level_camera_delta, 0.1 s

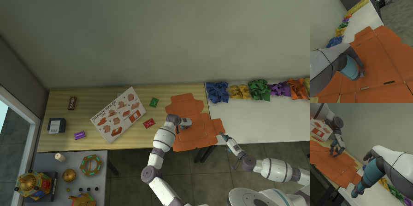R 511 1647 550, -21 80 56, -36 -60 72, 86, tips 21 -14 152, 22 129 153, 8 55 93. L 232 1756 705, 0 100 0, -93 0 -36, 0, tips 22 -45 152, 24 -74 153, 8 -54 91. Base. Camera 2578, -1 88 47, 100 1 0

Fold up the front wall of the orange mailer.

R467491494505499504499t500500500i500500500m500500500 L497509498499500501511t499508502i499492503m500500502 B500500500
